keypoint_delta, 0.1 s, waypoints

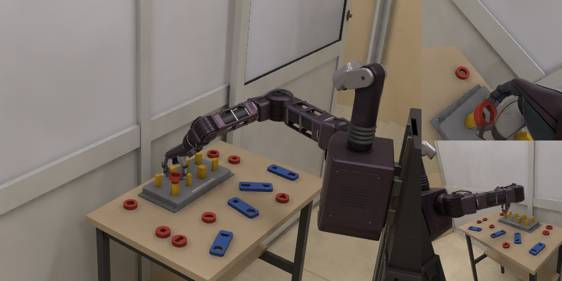R -66 955 1673, 2 100 1, -90 1 44, 39, tips 13 12 104, 20 63 105, 6 63 105, -8 34 48, -18 34 43. Base. Camera 1051, 2 44 90, 100 -5 0

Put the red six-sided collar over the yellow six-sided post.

R498504498488500512515499499t501512499i499494499m500495499r500499501l500500500 B500500500
